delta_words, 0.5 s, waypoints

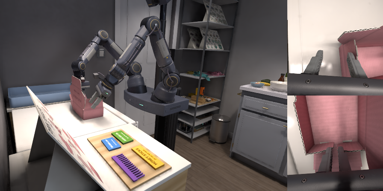R -405 360 1127, 6 100 -5, -81 2 -59, 12. L -265 310 901, -59 80 -9, -43 -22 88, 50. Base. Camera 1271, 1 27 96, 100 -5 0

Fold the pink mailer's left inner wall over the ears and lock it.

R right 1 down 7 tipaway 0 open 2 L left 17 down 1 away 18 ccw 10 tipleft 5 open 1 B500500500
